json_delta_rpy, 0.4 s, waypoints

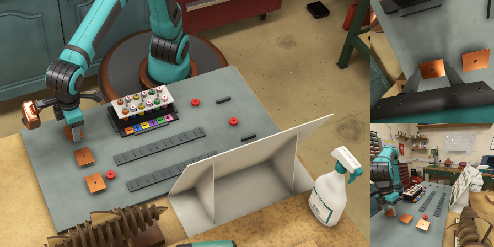R 637 -452 41, 0 0 -100, 98 17 0, 58. Base. Camera 1774 -478 1411, -61 20 -77, 26 96 5

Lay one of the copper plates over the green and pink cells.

{"arm": {"position": {"x": -3.6, "y": 24.5, "z": 35.7}, "grip": 0.49}, "base": {"forward": -0.1, "left": 0.0, "turn_left": 0.0}}
